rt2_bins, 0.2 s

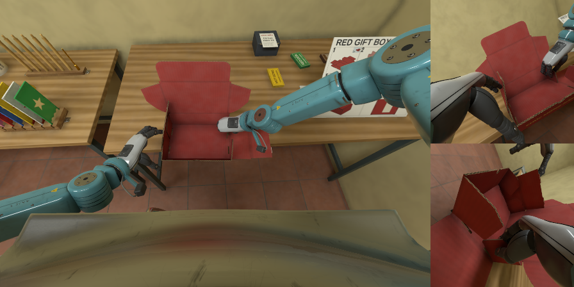R 483 -54 45, 44 -4 -89, 11 99 1, 0, tips 13 41 123, 21 53 125, 5 52 124. L 358 181 121, 33 -34 -88, -94 0 -35, 96, tips 15 12 123, 22 -106 124, 4 -106 126. Base. Head -1 62. Camera 108 -1 634, 47 0 -88, -1 -100 0

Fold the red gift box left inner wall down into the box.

0 127 128 127 128 128 128 255 128 128 128 128 128 128 128 128 128 133 113 116 149 108 121 0 128 128 128 128 132 129 128 128 128 128 128 128 128 128
